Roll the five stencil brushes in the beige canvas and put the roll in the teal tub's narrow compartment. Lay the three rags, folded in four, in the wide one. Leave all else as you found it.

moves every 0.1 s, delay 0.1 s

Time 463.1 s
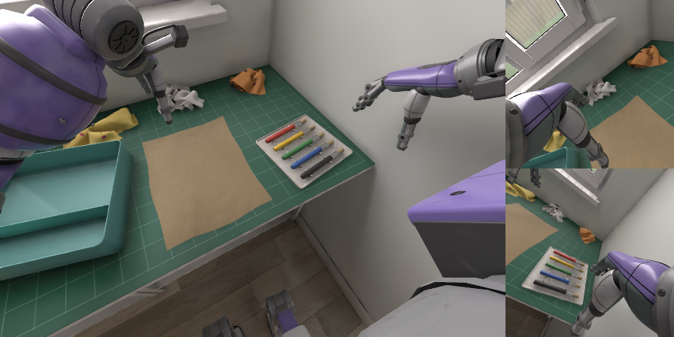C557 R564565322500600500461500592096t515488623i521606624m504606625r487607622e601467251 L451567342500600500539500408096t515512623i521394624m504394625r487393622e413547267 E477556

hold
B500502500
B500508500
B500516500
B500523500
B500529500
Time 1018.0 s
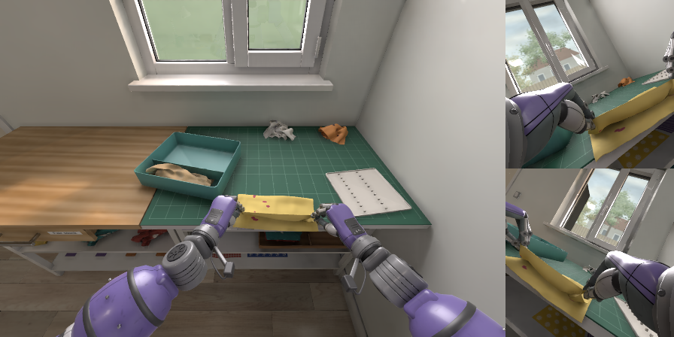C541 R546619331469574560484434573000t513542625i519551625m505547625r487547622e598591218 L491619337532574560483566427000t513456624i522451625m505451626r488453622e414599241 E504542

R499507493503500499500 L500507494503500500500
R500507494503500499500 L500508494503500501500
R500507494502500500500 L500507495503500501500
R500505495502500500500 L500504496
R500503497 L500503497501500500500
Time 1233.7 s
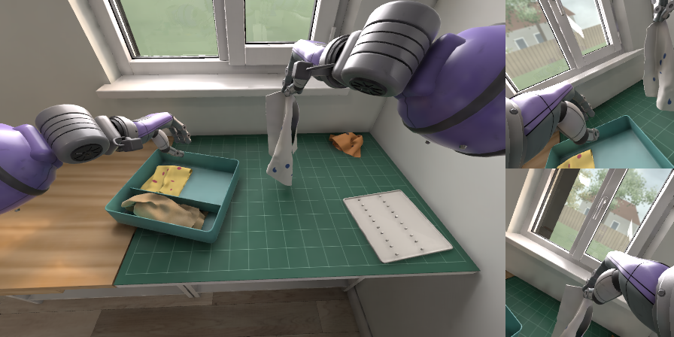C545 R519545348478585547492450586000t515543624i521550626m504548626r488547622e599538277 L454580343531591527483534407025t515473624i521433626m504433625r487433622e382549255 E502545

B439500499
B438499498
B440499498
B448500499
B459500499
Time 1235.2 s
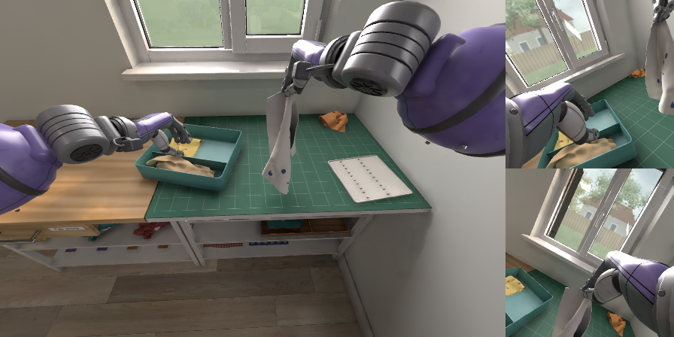C545 R518544353478585547491450586000t515543624i521550626m504548626r488547622e598537281 L453579348531591528483534407025t515473624i521433626m504433625r487433622e382549258 E502545

hold
hold
hold
hold
hold
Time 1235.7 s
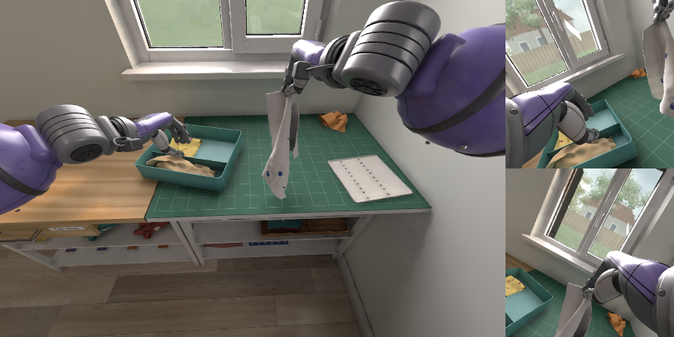C545 R518544353478585547491450586000t515543624i521550626m504548626r488547622e598537281 L453579348531591528483534407025t515473624i521433626m504433625r487433622e382549258 E502545

hold
hold
hold
hold
hold
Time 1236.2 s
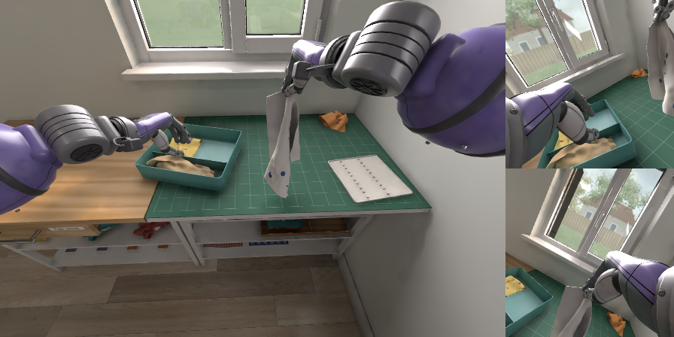C545 R518544353478585547491450586000t515543624i521550626m504548626r488547622e598537281 L453579348531591528483534407025t515473624i521433626m504433625r487433622e382549258 E502545

hold
hold
hold
hold
hold
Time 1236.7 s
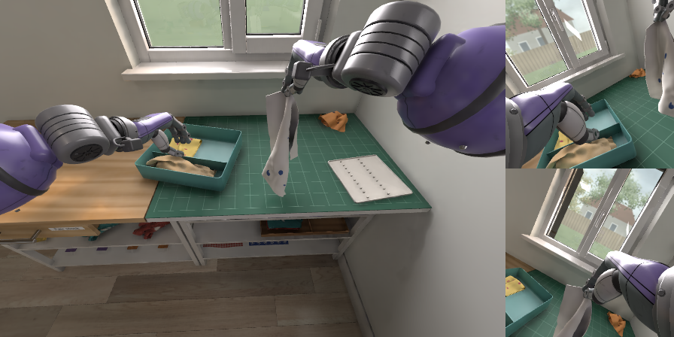C545 R518544353478585547491450586000t515543624i521550626m504548626r488547622e598537281 L453579348531591528483534407025t515473624i521433626m504433625r487433622e382549258 E502545

hold
hold
hold
hold
hold
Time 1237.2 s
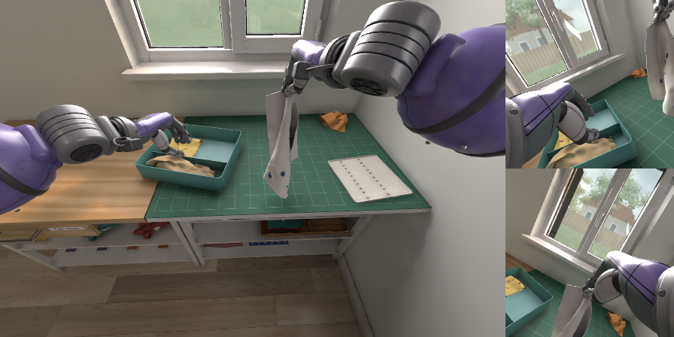C545 R518544353478585547491450586000t515543624i521550626m504548626r488547622e598537281 L453579348531591528483534407025t515473624i521433626m504433625r487433622e382549258 E502545

hold
hold
hold
hold
hold
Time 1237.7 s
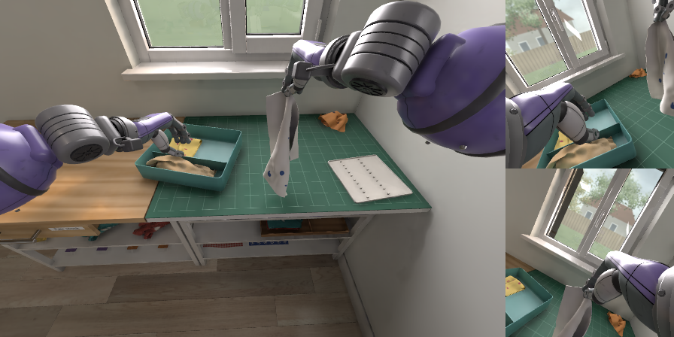C545 R518544353478585547491450586000t515543624i521550626m504548626r488547622e598537281 L453579348531591528483534407025t515473624i521433626m504433625r487433622e382549258 E502545

hold
hold
hold
hold
hold
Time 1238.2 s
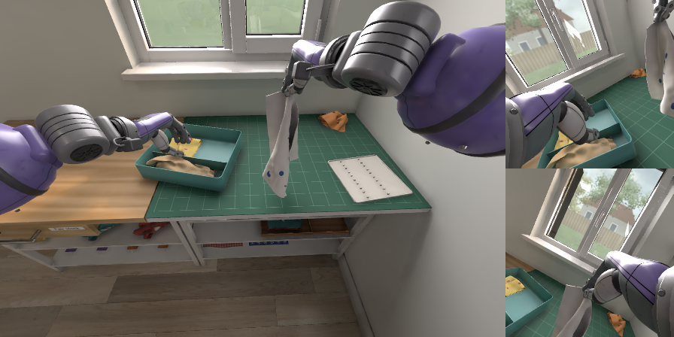C545 R518544353478585547491450586000t515543624i521550626m504548626r488547622e598537281 L453579348531591528483534407025t515473624i521433626m504433625r487433622e382549258 E502545

hold
hold
hold
hold
hold
hold
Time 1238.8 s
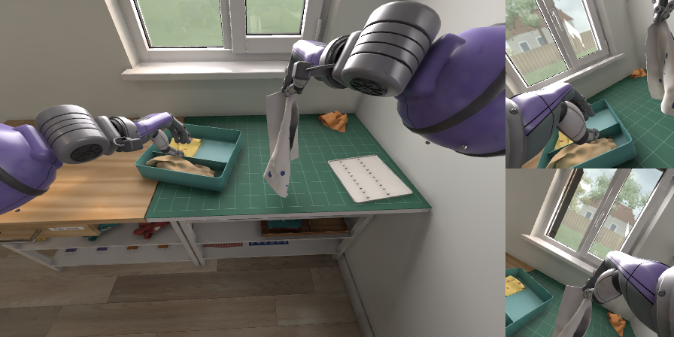C545 R518544353478585547491450586000t515543624i521550626m504548626r488547622e598537281 L453579348531591528483534407025t515473624i521433626m504433625r487433622e382549258 E502545

hold
L505495501498500497500t500504500i500497500m500496500r500496500
L511490502497500494500
L519483504495500490500m500497500r500497500
L524479504493499486500
L526477504492499485500
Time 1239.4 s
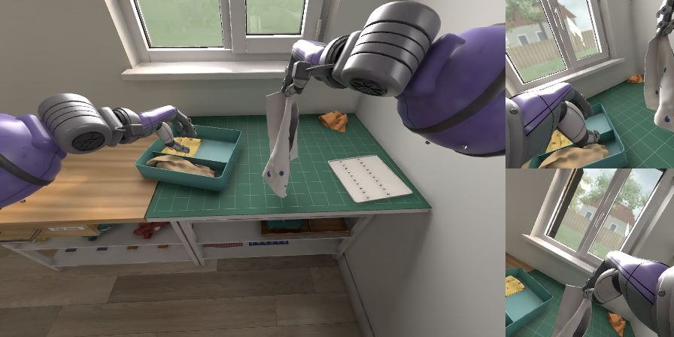C545 R518544353478585547491450586000t515543624i521550626m504548626r488547622e598537281 L459574349541588523487531406032t515477624i521430626m504430625r487429622e383549260 E502545

L526477505493499485500
L526477505493500485500
L526477504493500485500
L526477504492499485500
L527477505492499485500
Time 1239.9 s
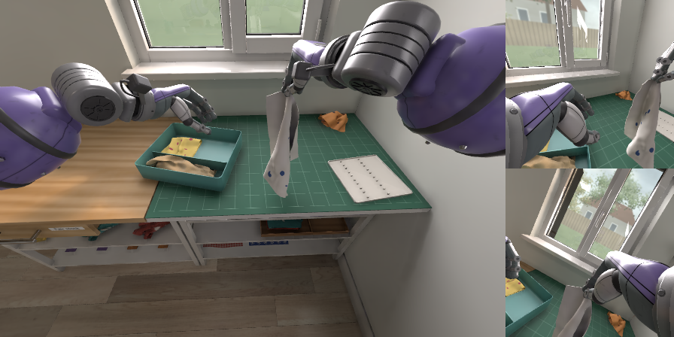C545 R518544353478585547491450586000t515543624i521550626m504548626r488547622e598537281 L473561351563577512495520402032t515477624i521430626m504429625r487429622e389551269 E502545

L527477505493499485500
L527478504493500485500e514500516
L526478504493500485500
L526479504493499485500
L526482504493499487500
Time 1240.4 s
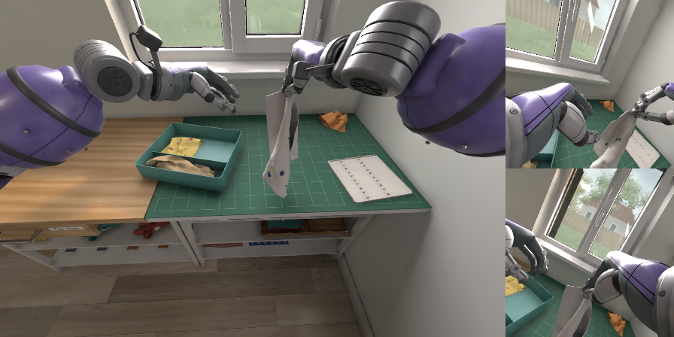C545 R518544353478585547491450586000t515543624i521550626m504548626r488547622e598537281 L488549353582558503499507400032t515477624i521430626m504429625r487429622e396552278 E502545

L523488503494499489500
L521496502497500493500
L518504501
L517507500
L517508500
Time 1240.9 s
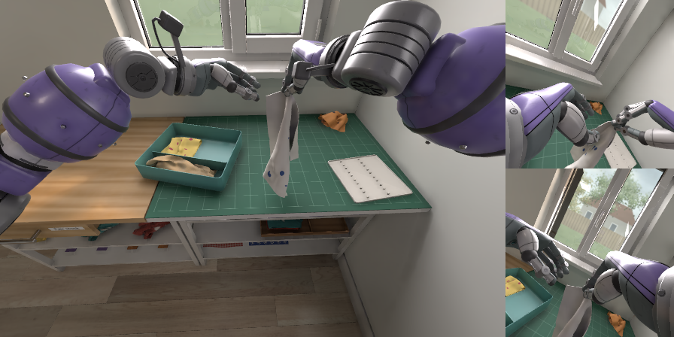C545 R518544353478585547491450586000t515543624i521550626m504548626r488547622e598537281 L500545354588547500500500400032t515477624i521430626m504429625r487429622e404554284 E502545

L517509500
L516509500
L513508500
L510506500
hold
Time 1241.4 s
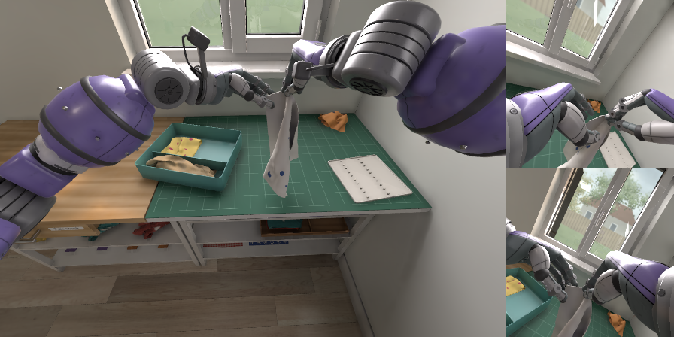C545 R518544353478585547491450586000t515543624i521550626m504548626r488547622e598537281 L508549354588547500500500400032t515477624i521430626m504429625r487429622e410557287 E502545

L502501500
L500500500
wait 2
Lt500494500i500507500m500505500r500505500
L500501501
L500502502t500494500i500507499m500505500r500505500
L500502502t500495500i500507499m500505500r500506500
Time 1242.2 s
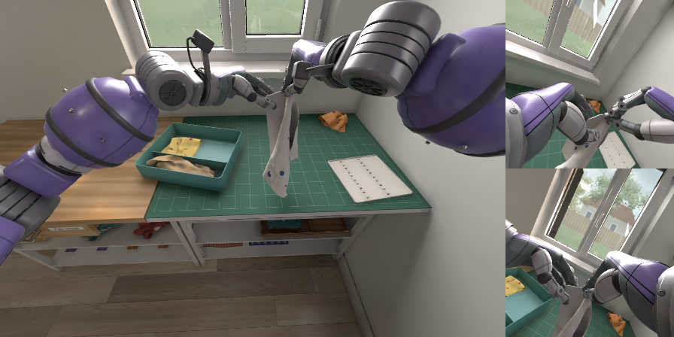C545 R518544353478585547491450586000t515543624i521550626m504548626r488547622e598537281 L509550354588547501500500400024t515473624i521435626m504433625r487433622e411558287 E502545

Lt500496500i500506500m500505500r500505500
Lt500496500m500505500r500506500
Lt500495500i500505500m500505500r500506500
Lt500495500i500506500m500505500r500506500
Lt500495500i500506500m500505500r500506500
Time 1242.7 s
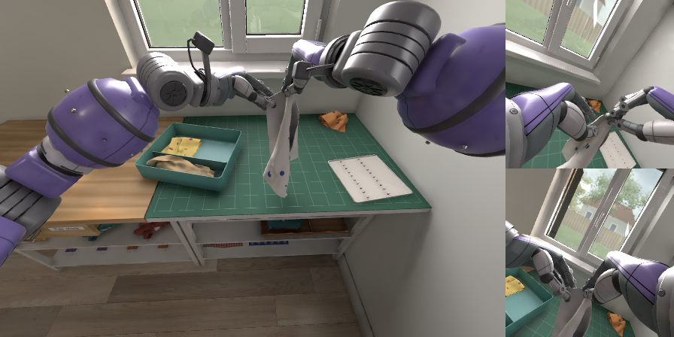C545 R518544353478585547491450586000t515543624i521550626m504548626r488547622e598537281 L509550354588547500500500400009t515466625i521443626m504440625r487441622e411558287 E502545

Lt500495500i500506500m500505500r500506500
Lt500495500i500506499m500505500r500506500
Lt500494500i500506498m500505500r500506500
Lt500492499m500505500
Lt501495499m500506499
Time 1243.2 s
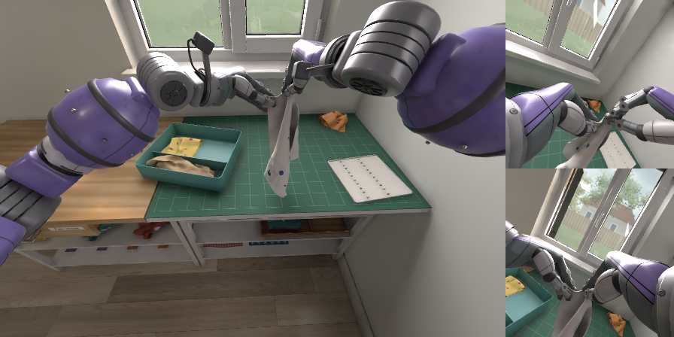C545 R518544353478585547491450586000t515543624i521550626m504548626r488547622e598537281 L509550354588547500500500400000t514462625i522449626m504448626r487450622e411558287 E502545

Lt502484495i498509497m500504498
Lt504472488i497517493m501507496
Lt506462480i496523489m501510493
Lt506463481m501510494
hold
